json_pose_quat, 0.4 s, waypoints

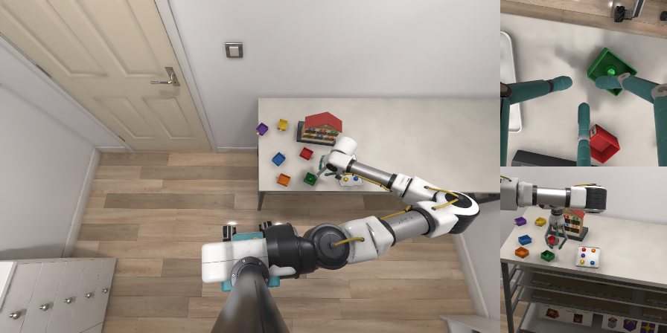R 372 -416 82, 1 0 -100, 46 89 1, 33, tips 0 -23 200, 19 12 199, -19 12 199. Base. Camera 30 -16 1153, 36 -3 -93, -9 -100 -1
{"arm": {"position": [0.372, -0.416, 0.082], "rotation": [0.003, 0.237, 0.971, 0.002], "gripper": 0.033, "thumb": [0.000, -0.023, 0.200], "index": [0.019, 0.012, 0.199], "middle": [-0.019, 0.012, 0.199]}, "base": [0.000, 0.000, 0.000]}

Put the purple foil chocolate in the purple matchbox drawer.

{"arm": {"position": [0.396, -0.535, 0.084], "rotation": [-0.001, 0.179, 0.984, 0.000], "gripper": 0.032, "middle": [-0.019, 0.011, 0.200]}, "base": [0.000, 0.000, 0.001]}
